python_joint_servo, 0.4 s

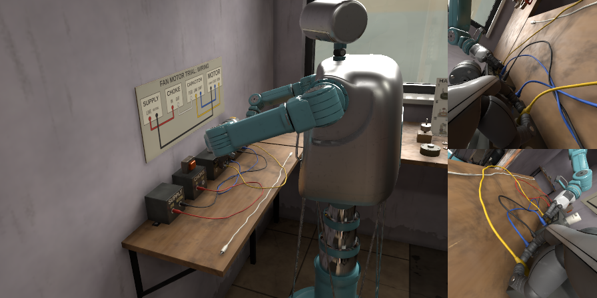R joints 60 52 -72 63 120 -65 -105, 497 -329 32, 17 7 -98, -8 100 5, 0, tips 20 36 106, 18 57 109, 6 44 63. L joints 73 10 -96 70 87 -33 -45, 502 -72 34, 28 -6 -96, 8 100 -4, 0, tips 21 -37 107, 19 -58 109, 6 -45 62. Torso joints 374. Base. Camera -125 1177 699, 41 -83 -38, -90 -43 -5
right.servo_j([1.051, 0.906, -1.261, 1.092, 2.089, -1.139, -1.830])
right.gripper.move(0.000)
right.move_thumb(0.020, 0.036, 0.106)
right.move_index(0.018, 0.057, 0.109)
right.move_middle(0.006, 0.044, 0.063)
left.servo_j([1.267, 0.181, -1.679, 1.220, 1.518, -0.574, -0.794])
left.gripper.move(0.000)
left.move_thumb(0.021, -0.037, 0.107)
left.move_index(0.019, -0.058, 0.109)
left.move_middle(0.006, -0.045, 0.062)
torso.move(0.374)
base.move(0.000, 0.000, 0.000)

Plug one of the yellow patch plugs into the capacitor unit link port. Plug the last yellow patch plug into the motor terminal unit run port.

right.servo_j([1.051, 1.028, -1.250, 1.296, 2.077, -1.115, -1.730])
right.gripper.move(0.005)
right.move_thumb(0.020, 0.033, 0.106)
right.move_index(0.018, 0.061, 0.108)
right.move_middle(0.006, 0.044, 0.065)
left.servo_j([1.351, 0.302, -1.731, 1.463, 1.411, -0.570, -0.584])
left.gripper.move(0.006)
left.move_thumb(0.020, -0.031, 0.107)
left.move_index(0.018, -0.063, 0.108)
left.move_middle(0.006, -0.044, 0.064)
